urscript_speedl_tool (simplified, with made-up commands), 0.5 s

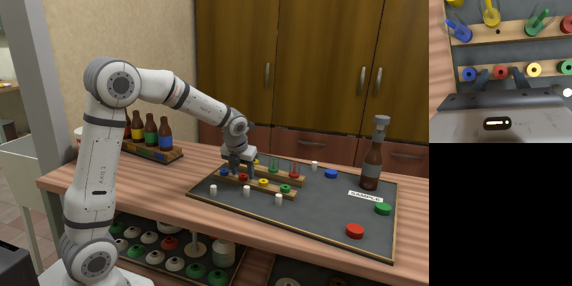R 92 482 905, 19 93 32, 86 1 -51, 54. Base. Camera 1662, 0 38 93, 100 1 0

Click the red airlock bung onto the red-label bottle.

speedl(in_tool([-0.006, 0.000, 0.015, 0.00, 0.00, 0.00]), a=5)
rq_move(130)
set_base([0.000, 0.000, 0.000])
